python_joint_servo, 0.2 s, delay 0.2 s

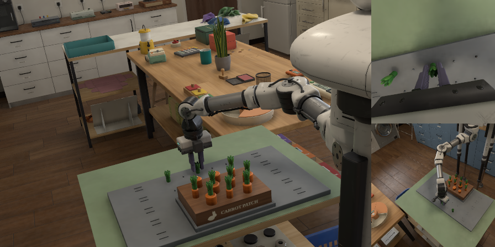R joints 26 92 -105 63 -81 77 45, 889 42 43, 1 0 -100, -18 -98 0, 20. Torso joints 674. Base. Camera -287 671 784, 82 -42 -39, -50 -86 -12
arm.servo_j([0.462, 1.608, -1.838, 1.093, -1.420, 1.345, 0.787])
arm.gripper.move(0.020)
torso.move(0.674)
base.move(0.000, 0.000, 0.000)

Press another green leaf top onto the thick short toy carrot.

arm.servo_j([0.464, 1.627, -1.828, 1.097, -1.406, 1.369, 0.786])
arm.gripper.move(0.014)
